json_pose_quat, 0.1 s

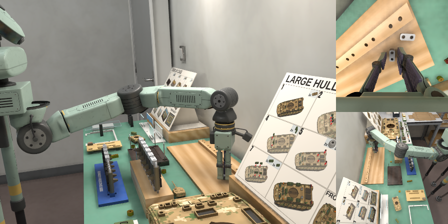R 829 -227 836, 0 1 -100, -57 -82 0, 28. Base. Camera 412 -1143 1275, 24 95 -22, 96 -26 -6
{"arm": {"position": [0.829, -0.227, 0.836], "rotation": [0.002, -0.953, 0.301, 0.002], "gripper": 0.028}, "base": [0.000, 0.000, 0.000]}

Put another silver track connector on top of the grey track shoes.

{"arm": {"rotation": [0.002, -0.954, 0.301, 0.002], "gripper": 0.000}}
